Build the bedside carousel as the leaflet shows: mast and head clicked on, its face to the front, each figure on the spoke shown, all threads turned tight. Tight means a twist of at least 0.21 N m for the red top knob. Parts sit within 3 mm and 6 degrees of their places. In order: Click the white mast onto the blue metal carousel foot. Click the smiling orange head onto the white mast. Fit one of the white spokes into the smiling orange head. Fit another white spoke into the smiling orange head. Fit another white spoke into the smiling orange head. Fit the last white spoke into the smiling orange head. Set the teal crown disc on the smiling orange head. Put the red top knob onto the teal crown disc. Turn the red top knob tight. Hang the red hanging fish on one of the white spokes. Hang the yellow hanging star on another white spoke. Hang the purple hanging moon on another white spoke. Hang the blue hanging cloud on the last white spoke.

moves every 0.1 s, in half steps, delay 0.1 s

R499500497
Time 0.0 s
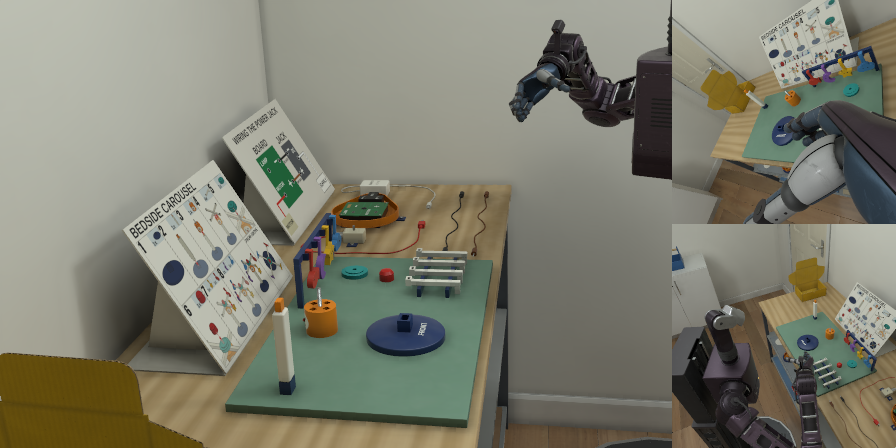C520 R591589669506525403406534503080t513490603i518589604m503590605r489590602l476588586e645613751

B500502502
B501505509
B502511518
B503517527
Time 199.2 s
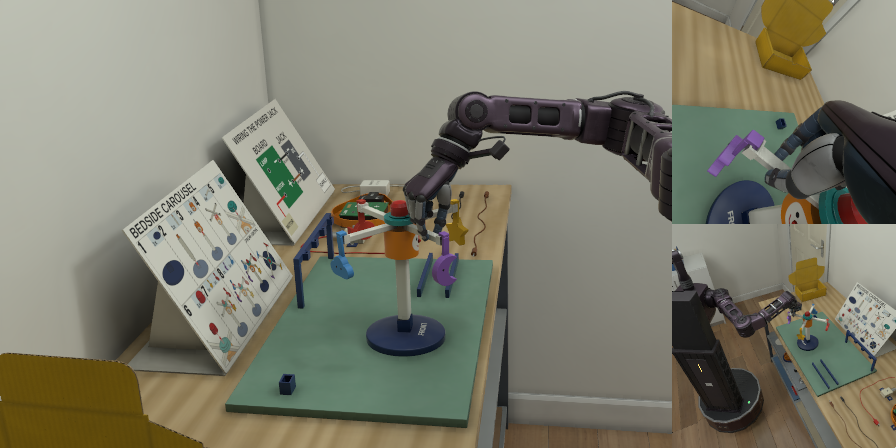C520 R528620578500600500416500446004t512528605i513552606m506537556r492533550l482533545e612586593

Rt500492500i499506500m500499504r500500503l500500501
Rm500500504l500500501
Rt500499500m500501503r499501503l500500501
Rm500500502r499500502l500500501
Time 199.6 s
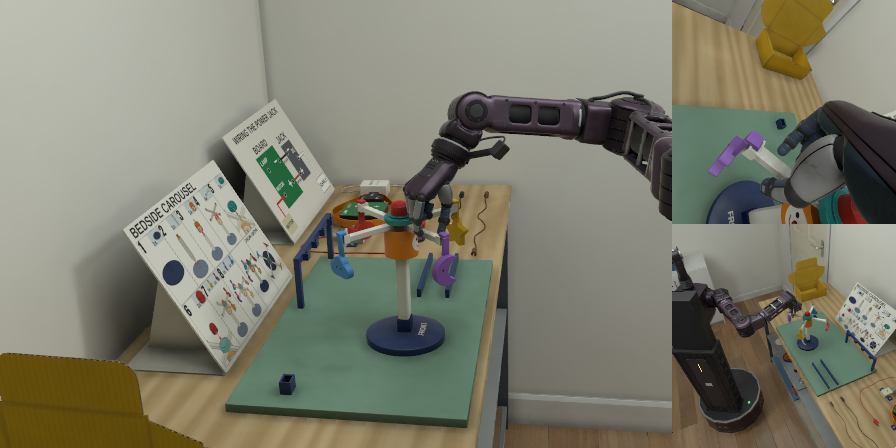C520 R528620578500600500416500446016t512520605i513560606m506536560r492533553l482533546e612586593

Rl500500501
Rm500500501r500500501l500500501
Ri500499500l500500501
Rl500500501
Rl500500501
Rl500500501
hold
hold
R499500497l501500501
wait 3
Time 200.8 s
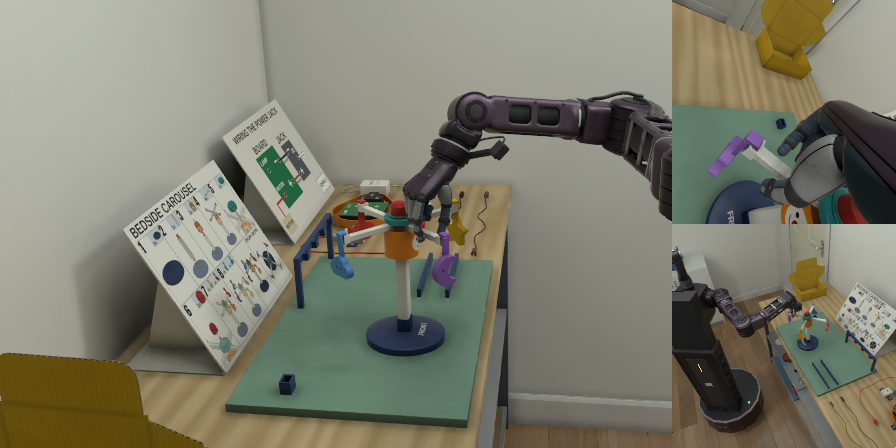C520 R528620578500600500416500446016t512520605i513559606m506537562r492534555l482533550e612586593

R501480496
R499456497
R497434501
R493418507
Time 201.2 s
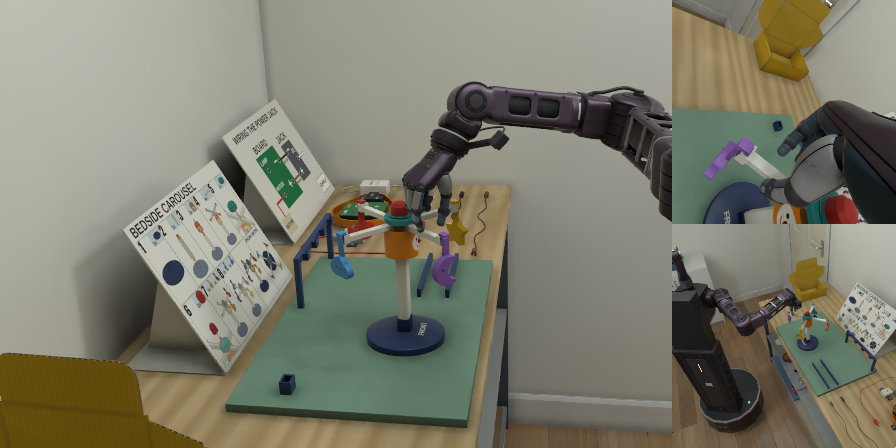C520 R528616578500600500416500446016t512520605i513559606m506537562r492534556l482533550e611584593

R483402522e476434493
R474392535e467406485
R467396545e458398477
R466408547e450412471
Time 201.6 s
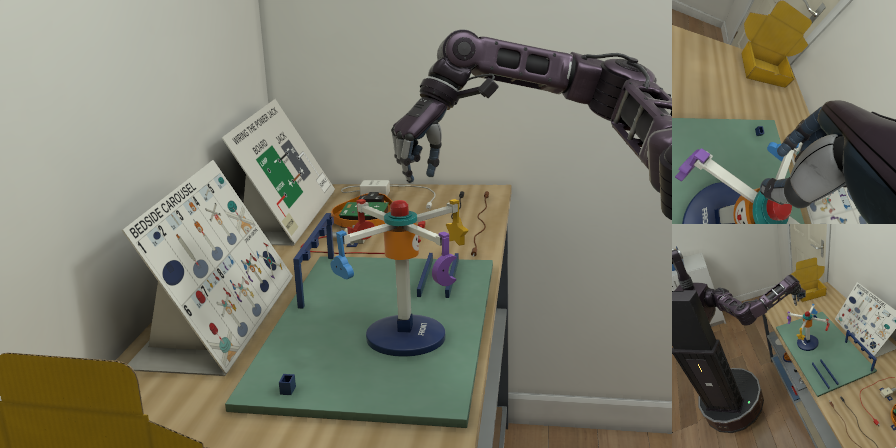C520 R524594584500600500416500446016t512520605i513559606m506537562r492534556l482533550e606571592

R469428542e449436473
R477450530e460462478
R489474517e477482487
R498490503
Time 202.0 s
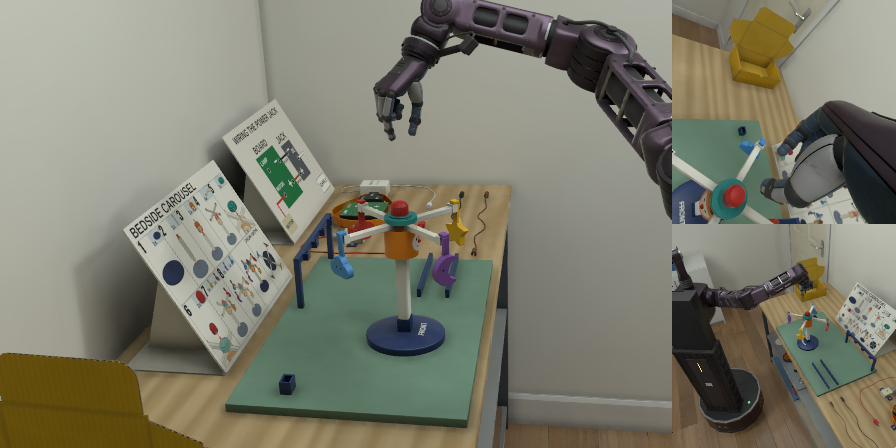C520 R518580592500600500416500446016t512520605i513559606m506537562r492534556l482533550e597557586

hold
hold
hold
R499500497
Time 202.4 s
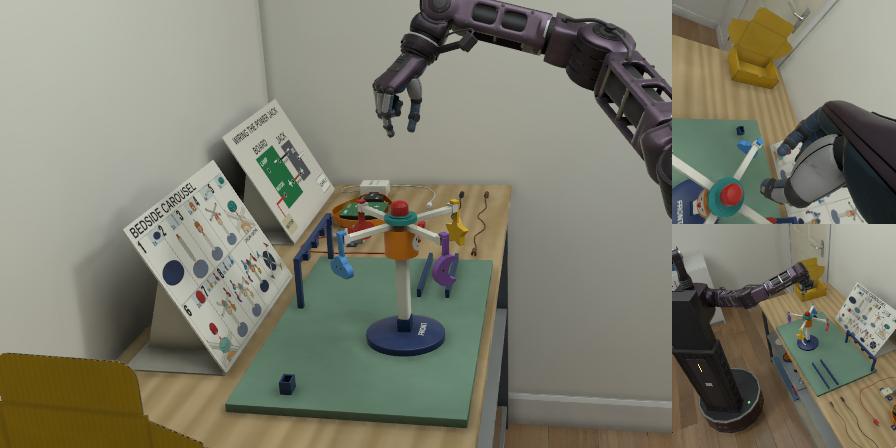C520 R518580593500600500416500446016t512520605i513559606m506537562r492534556l482533550e596556586

hold
hold
hold
hold
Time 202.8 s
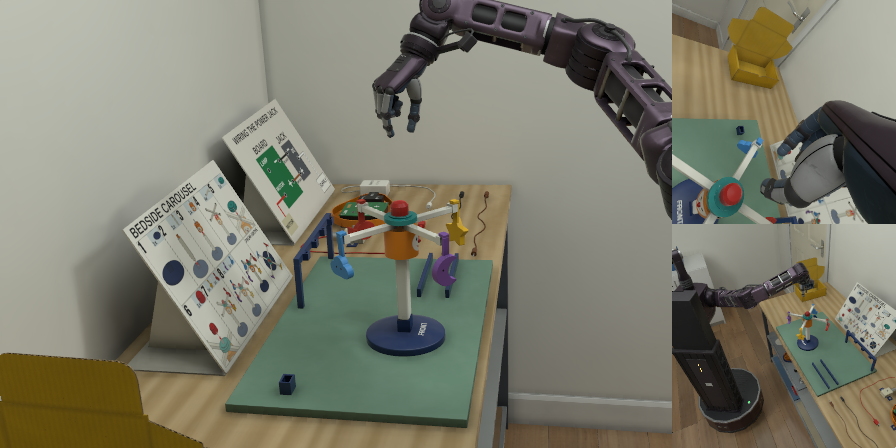C520 R518580593500600500416500446016t512520605i513559606m506537562r492534556l482533550e596556586

hold
hold
hold
hold
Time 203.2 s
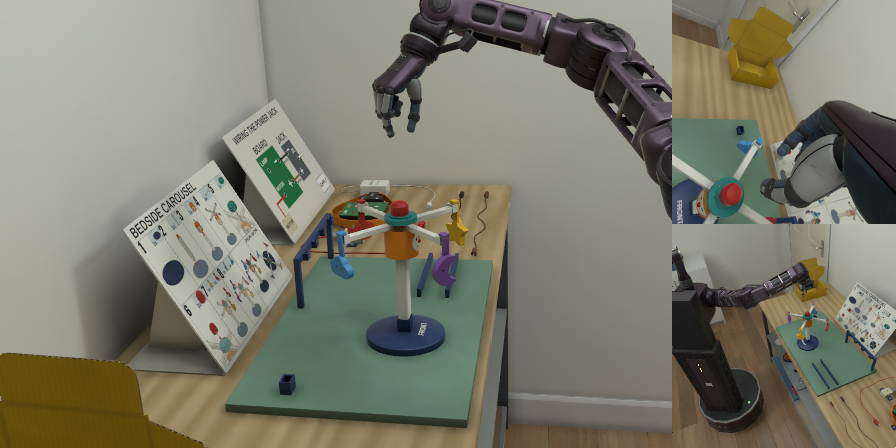C520 R518580593500600500416500446016t512520605i513559606m506537562r492534556l482533550e596556586

done
